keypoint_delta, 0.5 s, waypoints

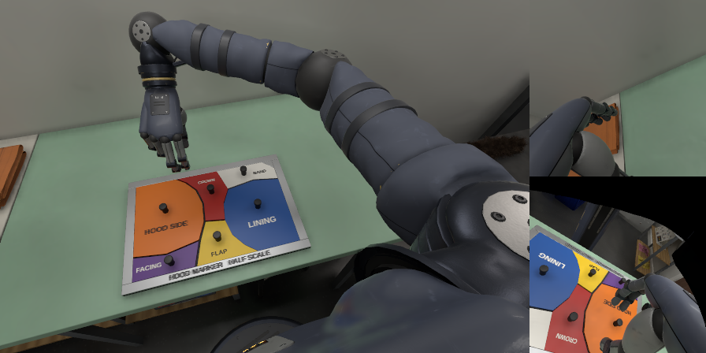R -174 414 364, 0 100 0, 9 0 -100, 46, tips 15 16 124, 24 77 126, 6 78 126, -10 41 66, -22 39 59. L -474 307 302, 0 100 0, 53 0 -85, 96, tips 15 12 123, 21 -106 124, 4 -106 125, -13 -107 122, -28 -104 102. Camera 561, 0 81 59, 100 0 0

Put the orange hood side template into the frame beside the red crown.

done
